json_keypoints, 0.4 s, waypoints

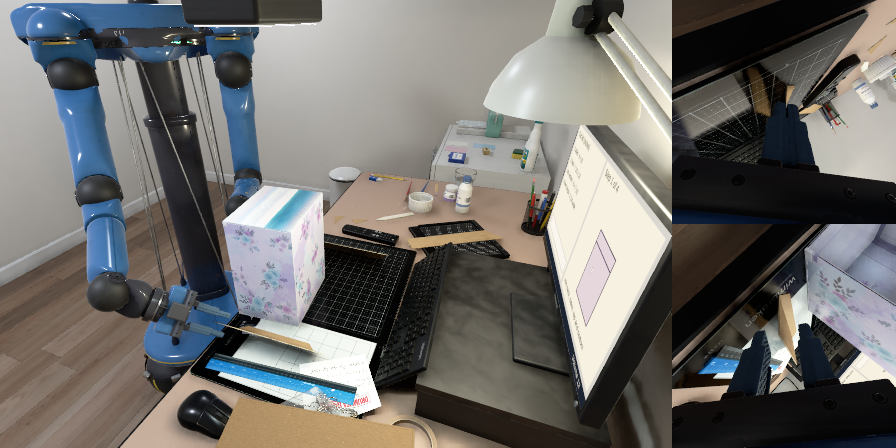R 702 16 54, 17 82 -55, -56 54 63, 30. L 438 309 47, 19 81 -55, -55 55 63, 0. Camera 1337 17 632, -80 34 -49, 40 92 -1
{"right": {"points": [681.5, -82.0, 119.9, 716.2, 2.5, 38.2, 688.0, 29.6, 69.7]}, "left": {"points": [415.3, 211.4, 112.6, 432.5, 314.7, 53.2, 443.6, 303.6, 40.4]}}

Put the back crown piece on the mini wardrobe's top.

{"right": {"points": [681.4, -81.9, 119.9, 714.7, 3.8, 39.5, 689.2, 28.4, 68.2]}, "left": {"points": [414.3, 211.7, 113.2, 431.7, 314.9, 53.7, 442.7, 303.9, 41.1]}}
